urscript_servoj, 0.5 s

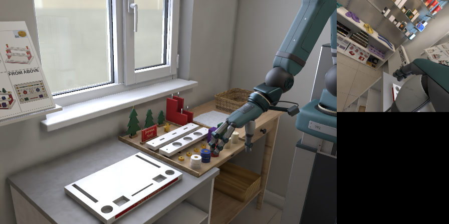R joints 24 11 144 -22 0, 458 -163 1059, 16 -7 -99, 90 -40 17, 96, tips 15 -12 123, 21 106 124, 4 106 125. Torso joints 740. Base. Camera 1139 177 1439, -71 -61 -35, -66 75 3
servoj([0.4220, 0.1851, 2.5173, -0.3782, -0.0058])
rq_move(0)
set_thumb([0.015, -0.012, 0.123])
set_index([0.021, 0.106, 0.124])
set_middle([0.004, 0.106, 0.125])
set_torso([0.740])
set_base([0.000, 0.000, 0.0000])

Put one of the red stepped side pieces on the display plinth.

servoj([0.4207, 0.1917, 2.5106, -0.3760, -0.0054])
set_base([-0.059, 0.000, 0.0093])
